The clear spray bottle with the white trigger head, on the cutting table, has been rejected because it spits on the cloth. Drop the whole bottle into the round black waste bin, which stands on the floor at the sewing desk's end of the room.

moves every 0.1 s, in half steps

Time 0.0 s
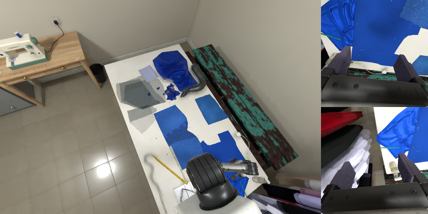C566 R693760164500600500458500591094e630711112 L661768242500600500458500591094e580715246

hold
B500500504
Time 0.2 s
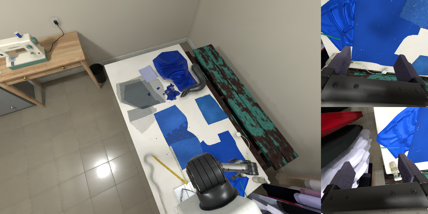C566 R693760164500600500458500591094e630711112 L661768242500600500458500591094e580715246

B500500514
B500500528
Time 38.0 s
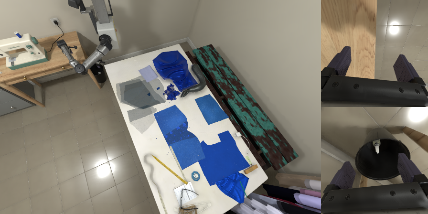C566 R302940608499600499481499402093e356877668 L266827542500600500526500403094e315807482

hold
hold
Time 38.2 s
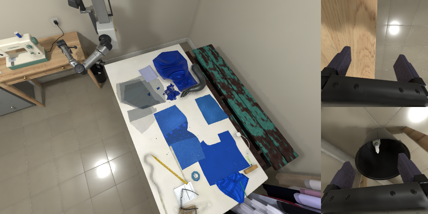C566 R301940608499600500481499402093e356877668 L265827542500600500526500403094e315807482

hold
hold
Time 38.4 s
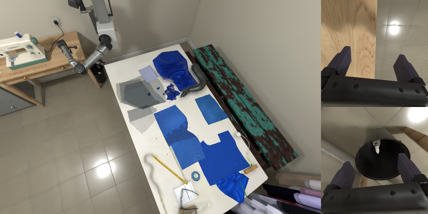C566 R302940608499600500481499402093e356877668 L266827542500600500526500403094e315807482

R500500500
hold
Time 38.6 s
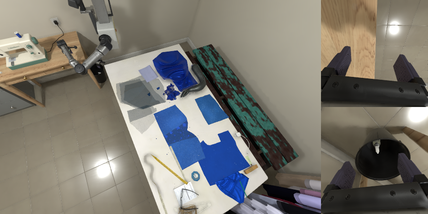C566 R302940608499600500481499402093e356877668 L266827542500600500526500403094e315807482

hold
hold
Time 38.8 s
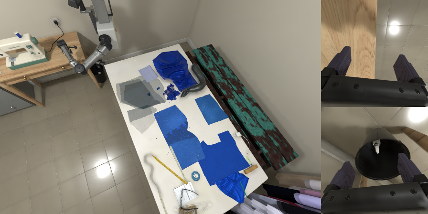C566 R302940608499600500481499402093e356877668 L265827542500600500526500403094e315807482

hold
hold
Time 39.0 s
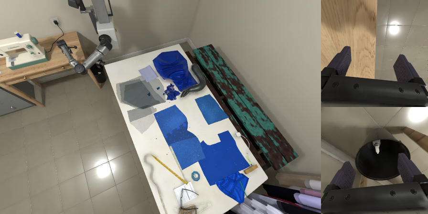C566 R302940608499600500481499402093e356877668 L266827542500600500526500403094e315807482

hold
hold
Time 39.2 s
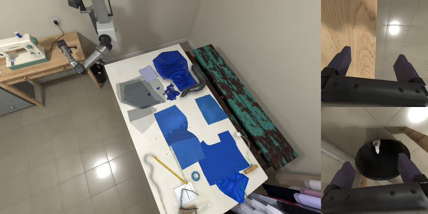C566 R302940608499600500481499402093e356877668 L266827542500600500526500403094e315807482

hold
hold
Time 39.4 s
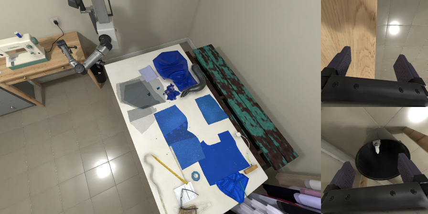C566 R302940608499600500481499402093e356877668 L266827542500600500526500403094e315807482

done
